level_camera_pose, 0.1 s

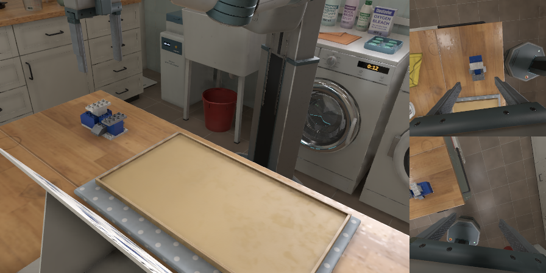R -386 276 1204, 0 100 0, -45 0 89, 128. L -251 323 857, 1 100 0, 60 0 80, 100. Base. Camera 1390, 2 53 85, 100 -4 0
R403569551500600500455500589128 L437581464501600500560500580100 B500500500

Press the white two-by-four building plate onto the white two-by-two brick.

done
